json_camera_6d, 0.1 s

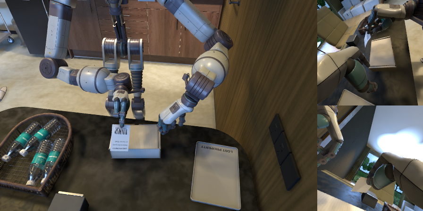R -160 78 942, -1 98 -22, -2 -22 -98, 0, tips 22 50 152, 26 65 154, 9 56 78. L 59 95 965, 9 61 79, 89 -40 21, 42, tips 22 -15 153, 21 -102 155, 8 -54 93. Base. Camera 910, 0 -72 -70
{"right": {"position": [-0.160, 0.078, 0.942], "rotation": [1.000, 0.009, -0.020, -0.018, -0.219, -0.975], "gripper": 0.000, "thumb": [0.022, 0.050, 0.152], "index": [0.026, 0.065, 0.154], "middle": [0.009, 0.056, 0.078]}, "left": {"position": [0.059, 0.095, 0.965], "rotation": [-0.445, -0.680, 0.583, 0.891, -0.405, 0.208], "gripper": 0.042, "thumb": [0.022, -0.015, 0.153], "index": [0.021, -0.102, 0.155], "middle": [0.008, -0.054, 0.093]}, "base": [0.000, 0.000, 0.000]}

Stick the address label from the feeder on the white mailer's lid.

{"right": {"position": [-0.126, 0.061, 0.971], "rotation": [1.000, -0.003, -0.001, -0.002, -0.258, -0.966], "gripper": 0.000, "thumb": [0.024, 0.063, 0.147], "index": [0.028, 0.050, 0.148], "middle": [0.009, 0.056, 0.078]}, "left": {"position": [0.059, 0.095, 0.965], "rotation": [-0.445, -0.680, 0.583, 0.891, -0.404, 0.208], "gripper": 0.043, "thumb": [0.021, -0.015, 0.153], "index": [0.022, -0.102, 0.155], "middle": [0.008, -0.054, 0.093]}, "base": [0.000, 0.000, 0.000]}
